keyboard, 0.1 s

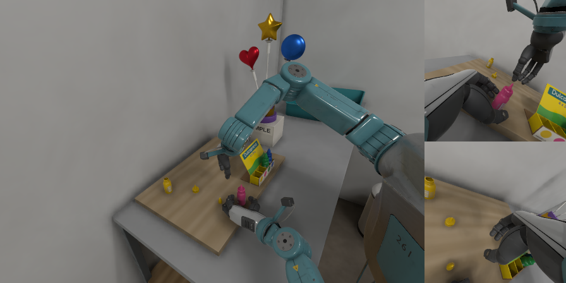R 12 456 565, 2 100 -1, -14 1 99, 31, tips 14 24 124, 24 70 125, 6 70 126. L 56 508 484, 7 33 94, 100 0 -8, 43, tips 15 -18 124, 21 -75 126, 4 -76 126. Base. Camera 555, -4 51 86, 100 7 0

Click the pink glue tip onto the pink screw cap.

R> a8 f1 w14 q11 j1
